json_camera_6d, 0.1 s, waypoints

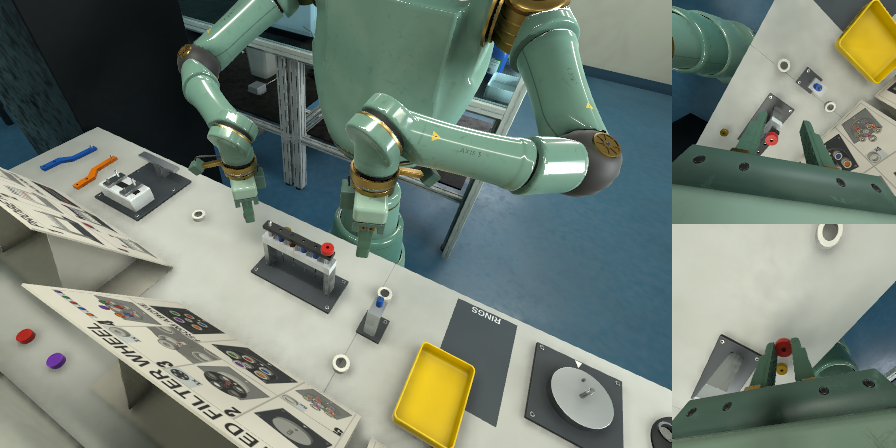R -200 -26 793, -5 68 73, -29 -71 64, 21. L 47 24 594, -5 69 72, -10 72 -69, 47. Base. Camera 642, 5 -68 -73
{"right": {"position": [-0.200, -0.026, 0.793], "rotation": [-0.954, 0.186, -0.233, -0.295, -0.710, 0.639], "gripper": 0.021}, "left": {"position": [0.047, 0.024, 0.594], "rotation": [0.994, 0.108, -0.030, -0.099, 0.717, -0.690], "gripper": 0.047}, "base": [0.000, 0.000, 0.000]}

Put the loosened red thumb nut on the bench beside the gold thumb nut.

{"right": {"position": [-0.205, 0.007, 0.833], "rotation": [-0.980, 0.111, -0.165, -0.193, -0.725, 0.661], "gripper": 0.000}, "left": {"position": [-0.008, 0.025, 0.612], "rotation": [0.986, 0.155, -0.063, -0.155, 0.705, -0.693], "gripper": 0.043}, "base": [0.000, 0.000, 0.000]}
